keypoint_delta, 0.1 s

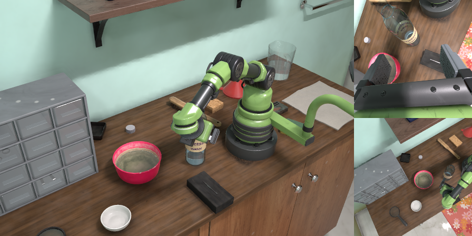R 55 638 838, 21 67 71, 90 15 -40, 94. Camera 865, 0 58 81, 100 0 0

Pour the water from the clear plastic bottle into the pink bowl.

R506515501483495498491494517
